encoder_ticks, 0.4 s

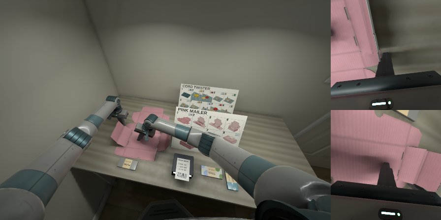R joints 43 4 -69 70 -130 61 -111, 594 147 15, 10 44 -89, 20 87 45, 0. L joints 50 17 -46 44 44 -81 2, 728 278 17, 0 0 -100, 23 97 0, 0. Torso joints 882. Base. Camera 130 -8 808, 68 -6 -73, -9 -100 0
2540,2092,1265,2840,573,2744,782,0,2622,2247,1523,2554,2552,1126,2074,0,882,0,0,2048

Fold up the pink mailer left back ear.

2533,2081,1259,2804,570,2726,768,0,2621,2239,1522,2556,2546,1126,2083,0,881,0,0,2048
